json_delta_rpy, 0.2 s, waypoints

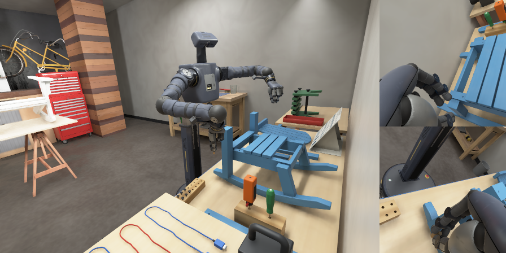R 434 -434 286, 0 -1 -100, -62 78 -1, 0, tips 15 37 124, 24 51 126, 6 53 125, -10 40 64, -21 39 58. L 516 138 421, 13 -12 -98, -71 68 -18, 16, tips 15 -31 124, 24 -62 125, 6 -62 125, -10 -40 66, -21 -39 60. Base. Camera 915 -1109 664, -65 70 -30, 75 66 -7

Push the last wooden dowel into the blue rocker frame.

{"right": {"position": {"x": 29.6, "y": 47.6, "z": 0.8}, "rotation": {"roll": 0.5, "pitch": 0.0, "yaw": -1.5}, "thumb": {"thumb_x": 0.2, "thumb_y": 2.0, "thumb_z": -0.6}, "index": {"index_x": -1.0, "index_y": -1.3, "index_z": -1.3}, "middle": {"middle_x": 0.0, "middle_y": -0.8, "middle_z": -0.4}, "ring": {"ring_x": -0.1, "ring_y": 0.1, "ring_z": -0.1}, "little": {"little_x": 0.3, "little_y": 0.0, "little_z": 0.6}}, "left": {"position": {"x": 0.1, "y": -0.2, "z": 0.1}, "thumb": {"thumb_x": -0.1, "thumb_y": 0.5, "thumb_z": 0.2}, "index": {"index_x": 0.0, "index_y": -0.2, "index_z": 0.1}, "middle": {"middle_x": 0.0, "middle_y": -0.2, "middle_z": 0.1}, "ring": {"ring_x": 0.0, "ring_y": 0.0, "ring_z": 0.2}, "little": {"little_x": 0.2, "little_y": 0.0, "little_z": 0.3}}}
